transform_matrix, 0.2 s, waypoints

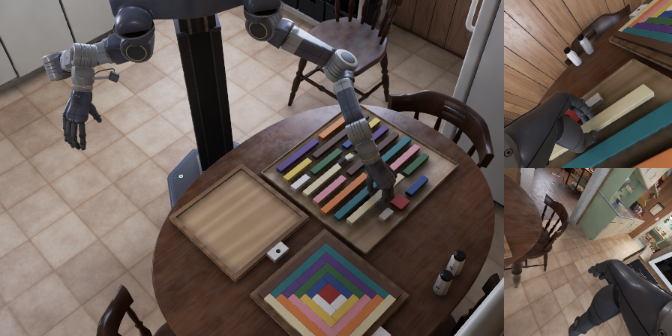R 332 -400 264, 0 0 -100, 88 -48 0, 96, tips 15 -12 123, 21 106 124, 4 106 125, -13 107 122, -28 104 102. L 622 447 37, 0 0 -100, -86 -51 0, 18, tips 15 -30 124, 24 -63 125, 6 -64 125, -10 -40 61, -21 -40 55. Base. Camera 1575 -97 1434, -64 10 -76, 21 98 -5
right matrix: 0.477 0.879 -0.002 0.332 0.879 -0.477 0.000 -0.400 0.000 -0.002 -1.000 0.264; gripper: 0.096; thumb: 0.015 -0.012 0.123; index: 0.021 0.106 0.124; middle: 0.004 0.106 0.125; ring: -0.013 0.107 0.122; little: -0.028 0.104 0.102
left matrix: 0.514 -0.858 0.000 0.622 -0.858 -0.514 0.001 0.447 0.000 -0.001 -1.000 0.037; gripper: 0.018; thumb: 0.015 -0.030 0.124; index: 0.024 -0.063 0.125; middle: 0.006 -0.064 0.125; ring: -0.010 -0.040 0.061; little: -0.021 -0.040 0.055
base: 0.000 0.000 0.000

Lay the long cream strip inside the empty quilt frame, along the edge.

right matrix: 0.479 0.878 -0.003 0.332 0.878 -0.479 0.000 -0.400 -0.002 -0.003 -1.000 0.264
left matrix: 0.462 -0.887 0.018 0.623 -0.887 -0.462 -0.009 0.427 0.016 -0.012 -1.000 0.062; gripper: 0.004; thumb: 0.017 -0.049 0.118; index: 0.023 -0.055 0.122; middle: 0.006 -0.054 0.121; ring: -0.010 -0.040 0.059; little: -0.021 -0.041 0.053
